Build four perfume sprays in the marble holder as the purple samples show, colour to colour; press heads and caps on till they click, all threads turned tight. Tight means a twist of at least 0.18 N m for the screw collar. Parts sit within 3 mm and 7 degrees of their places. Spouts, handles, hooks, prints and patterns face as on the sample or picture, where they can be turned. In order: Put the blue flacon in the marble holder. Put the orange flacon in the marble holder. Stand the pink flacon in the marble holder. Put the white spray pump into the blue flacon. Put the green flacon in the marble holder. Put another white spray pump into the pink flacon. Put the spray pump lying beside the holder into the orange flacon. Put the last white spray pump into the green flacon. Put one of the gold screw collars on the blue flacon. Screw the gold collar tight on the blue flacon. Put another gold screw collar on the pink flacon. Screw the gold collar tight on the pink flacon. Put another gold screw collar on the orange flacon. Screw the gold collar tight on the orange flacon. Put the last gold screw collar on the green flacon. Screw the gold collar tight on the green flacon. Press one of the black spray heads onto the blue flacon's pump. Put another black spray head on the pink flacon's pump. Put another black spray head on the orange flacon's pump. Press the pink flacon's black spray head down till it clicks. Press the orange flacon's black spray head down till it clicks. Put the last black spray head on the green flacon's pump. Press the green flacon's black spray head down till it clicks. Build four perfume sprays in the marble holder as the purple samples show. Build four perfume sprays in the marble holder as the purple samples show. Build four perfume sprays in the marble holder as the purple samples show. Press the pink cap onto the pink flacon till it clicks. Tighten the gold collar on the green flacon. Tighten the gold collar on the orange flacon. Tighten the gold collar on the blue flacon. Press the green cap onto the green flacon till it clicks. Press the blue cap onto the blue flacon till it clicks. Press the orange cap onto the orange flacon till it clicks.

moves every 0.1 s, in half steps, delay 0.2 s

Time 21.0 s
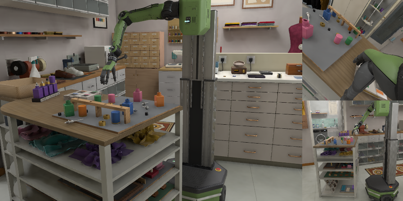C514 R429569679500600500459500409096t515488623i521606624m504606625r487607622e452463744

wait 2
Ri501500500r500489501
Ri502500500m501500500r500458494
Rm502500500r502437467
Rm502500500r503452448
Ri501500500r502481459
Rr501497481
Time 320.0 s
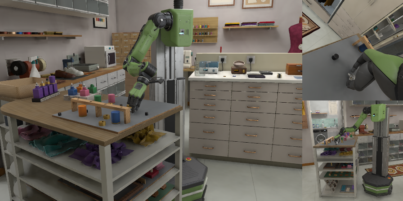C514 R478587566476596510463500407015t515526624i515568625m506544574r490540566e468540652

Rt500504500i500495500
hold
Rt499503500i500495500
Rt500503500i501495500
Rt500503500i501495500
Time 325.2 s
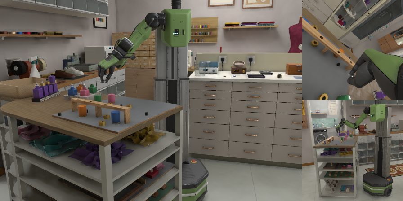C514 R433553594473594519427493432001t515535624i516556625m506545566r490538561e445532670

B500500412
B500500411
B500500411
B500500412
B500500413
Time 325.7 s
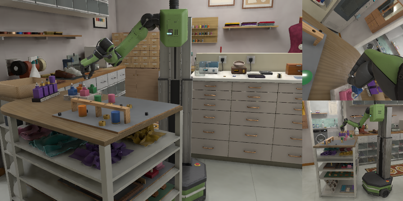C514 R401553632480594526410493457001t515535624i516556625m506545566r490538561e435532700

B500500416
B500500419
B500500423
B500500428
B500500434
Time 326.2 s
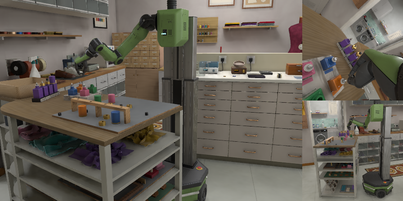C514 R381553677489594531401493486001t515535624i516556625m506545566r490538561e434532733

B500500441
B500500447
B500500454
B500500462
R501498498 B500500471
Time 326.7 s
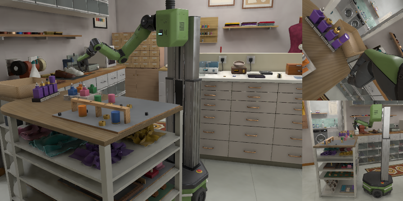C514 R376553714496594533401493508001t515535624i516556625m506545566r490538561e441532756

B500500479
B500500488
R500500497
hold
hold
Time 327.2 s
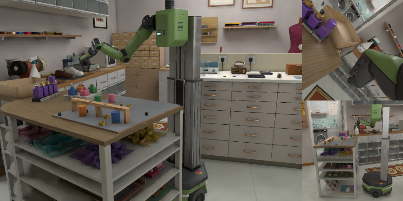C514 R377553730499594533402493518001t515535624i516556625m506545566r490538561e445532766

hold
hold
R499500492495500504500
R494498481489498509500
R493498468482496515500
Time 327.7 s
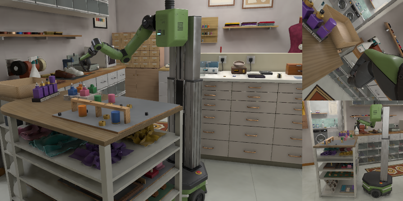C514 R377553730499595533402493518001t515535624i516556625m506545566r490538561e445532765

R491496460479496517500
R492496453472496519500
R493494447469496520500
R498496443466494520500
R502496441466494518500
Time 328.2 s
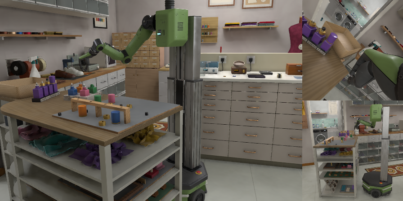C514 R374552720485598515403483518001t515535624i516556625m506545566r490538561e447534765

R506496443464494516500
R510494444464496514500
R515496444463496511500
R517496444462494510500
R521498446460494509500
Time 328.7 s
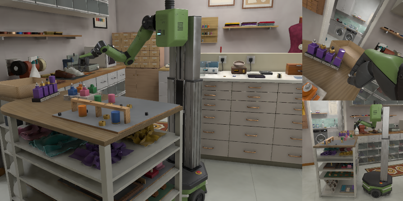C514 R375551705472594483405475520001t515535624i516556625m506545566r490538561e451537766

R525498450461494507500
R528498453462496503500
R531496456462496503500
R533498457461494500500
R536498459460494499500
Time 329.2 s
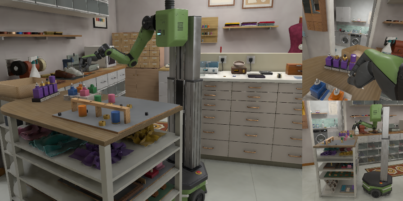C514 R380550691468582452406478524001t515535624i516556625m506545566r490538561e457541767

R538500463461496497500
R537500468462496495500
R537502472463496494500
R537504475466496493500
R534506480470496494500
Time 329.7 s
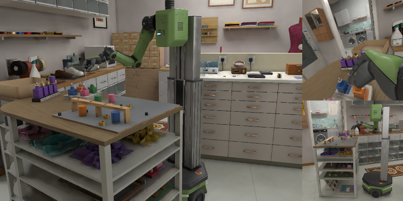C514 R389548680473561426404489526001t515535624i516556625m506545566r490538561e465544768

R530508485474496492500
R525510488479496492500
R523512492480498493500
R519510494485498494500
R515508496488498496500
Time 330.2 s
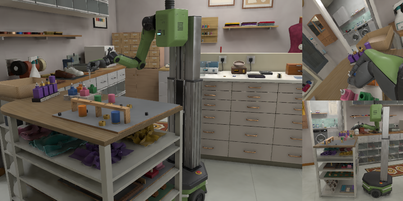C514 R397549675478543412403501524001t515535624i516556625m506545566r490538561e473547770

R508504496494498498500
hold
hold
hold
R500502500
R501506498499498502500
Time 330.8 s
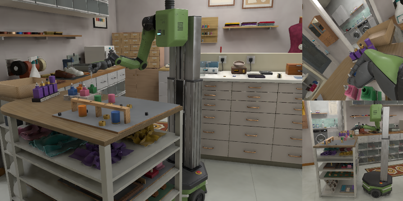C514 R399551674480537409403505523001t515535624i516556625m506545566r490538561e476548770

R500512497
R500512497
R500512500
R500512500
R500512500
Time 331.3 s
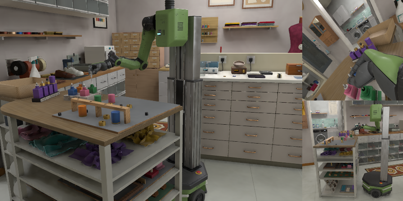C514 R399553674481537409403504522001t515535624i516556625m506545566r490538561e477548770

R500510500499498502500
R500508500
R500506500500500500500
hold
hold
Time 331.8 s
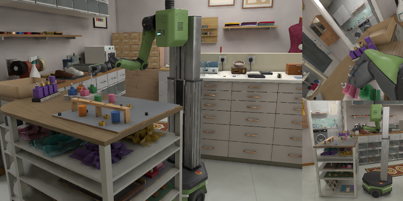C514 R399555674482536409402504521001t515535624i516556625m506545566r490538561e478548770

hold
R502506501
R502512501
R500520500
R500524500500498500500
R500528500
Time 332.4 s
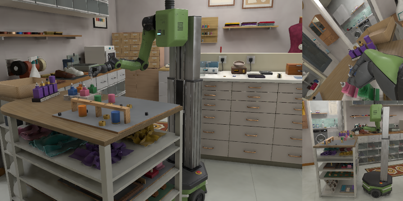C514 R399557674482536409402505521001t515535624i516556625m506545566r490538561e479549769

R500528500
R501524498
R501522498
R500520500
R500518500
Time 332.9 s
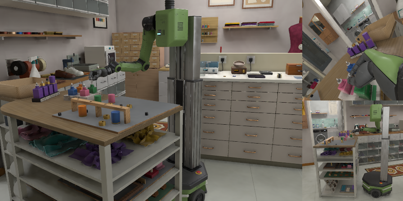C514 R400564674482536409402505521001t515535624i516556625m506545566r490538561e481550768

R500516500
R500512500
R500508500
R500508500
R500506500
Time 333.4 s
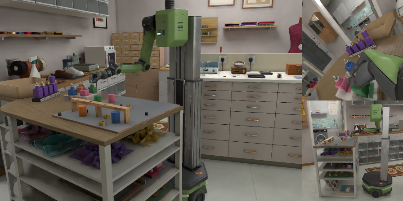C514 R399568674483536408402505520001t515535624i516556625m506545566r490538561e482551767

R500504500
hold
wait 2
Rt501506498i501494498
Rt501500500i500499500
Rt500498500i500502500
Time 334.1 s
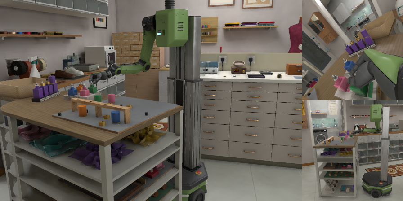C514 R399569674483536409402505520001t515535624i516556625m506545566r490538561e482551766

Rt500498500i500503500
Rt500497500i500504500
Rt500494500i499507500m500500502r500500501
Rt500496500m500499505r500501503
Ri499504500r500501503
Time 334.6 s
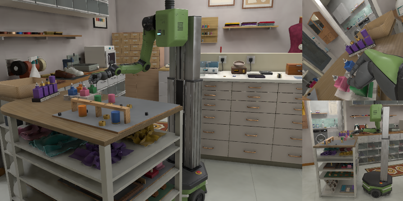C514 R399569674483536409402505520006t515531624i516560626m506545566r490538561e482551766

Rm500499504r500501503
Rm500500502
Rm500500502
Rm500500502
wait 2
R500482500t500492500i500508500r500501501
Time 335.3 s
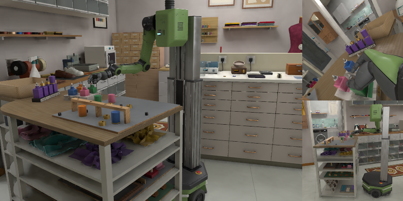C514 R399569674483537409402505520012t515527624i515566626m506543573r490540566e482551766

R500464500t500489500i500512500
R500446500
R501440498499500502500
R501438498i500501500
R501446498500500503500
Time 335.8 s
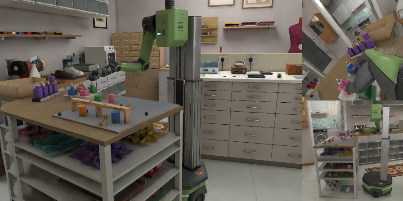C514 R399561674482536409402504521028t515517624i515577626m506543574r490540567e481550768

R500468500
R500488500500500500500
hold
hold
hold
hold
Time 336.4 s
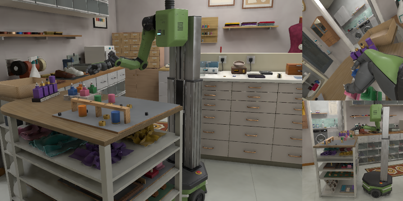C514 R399552674481536409402503521029t515516624i515577626m506543574r490540567e477548770

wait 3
B500500501
B500500505
B500500512
B500500519
B500500525
R500502497 B500500531
B500500537
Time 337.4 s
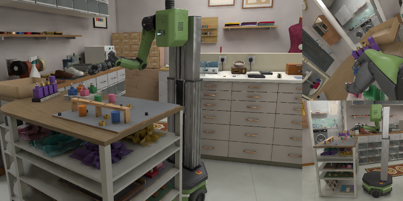C514 R401552670484536408402503518029t515516624i515577626m506543574r490540567e475548769

R501500498 B500500543
B500500549
R501500498 B500500555
B500500559
B500500564
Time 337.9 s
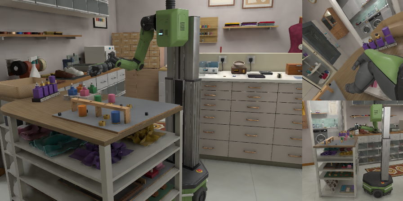C514 R409552651497536407400503505029t515516624i515577626m506543574r490540567e469548759

R501498498 B500500569
B500500573
B500500576
B500500580
B500500583
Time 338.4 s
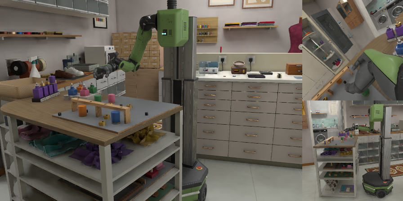C514 R427552623518536408402503482029t515516624i515577626m506543574r490540567e462548741

B500500585
R503500500 B500500588
B500500590
B500500591
B500500591
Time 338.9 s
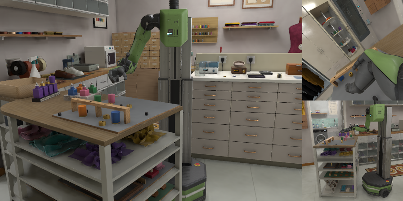C514 R460552594544536418411503454029t515516624i515577626m506543574r490540567e459548718

R500500500 B500500591
B500500592
B500500591
B500500590
B500500588
